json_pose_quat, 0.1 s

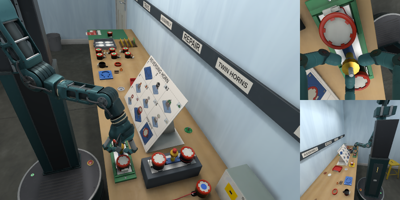R 326 357 54, -5 -4 -100, -75 -66 7, 33, tips 0 -25 137, 21 12 136, -21 12 137. Base. Camera 811 277 685, -74 29 -60, 30 95 8
{"arm": {"position": [0.326, 0.357, 0.054], "rotation": [0.030, 0.912, -0.409, -0.013], "gripper": 0.033, "thumb": [0.000, -0.025, 0.137], "index": [0.021, 0.012, 0.136], "middle": [-0.021, 0.012, 0.137]}, "base": [0.000, 0.000, 0.000]}

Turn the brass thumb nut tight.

{"arm": {"position": [0.326, 0.356, 0.054], "rotation": [0.030, 0.881, -0.473, -0.015], "gripper": 0.022, "thumb": [0.000, -0.019, 0.137], "index": [0.017, 0.010, 0.136], "middle": [-0.016, 0.009, 0.137]}}
